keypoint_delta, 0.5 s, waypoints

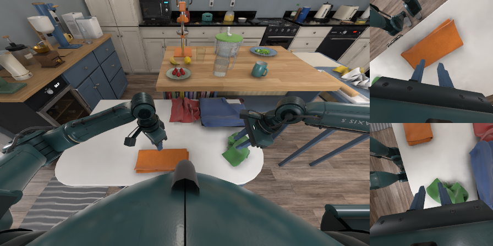R 216 425 269, -34 94 9, 3 -9 100, 32. L -116 441 268, 1 100 0, -70 1 71, 32. Base. Head 0 49. Camera 1401, 0 75 66, 100 0 0

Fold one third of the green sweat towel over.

R500500500 L500500501 B500418500
